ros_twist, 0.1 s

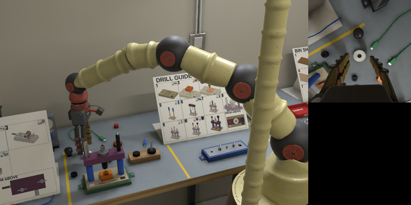R 585 527 55, 0 0 -100, 87 -49 0, 66. Base. Camera -503 656 765, 83 -33 -44, -39 -92 -3

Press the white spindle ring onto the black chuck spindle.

twist: {linear: {x: 0.001, y: 0.002, z: -0.063}, angular: {x: 0.00, y: 0.00, z: 0.00}}
gripper: {position: 0.066}
cmd_vel: {linear: {x: 0.000, y: 0.000}, angular: {z: 0.00}}
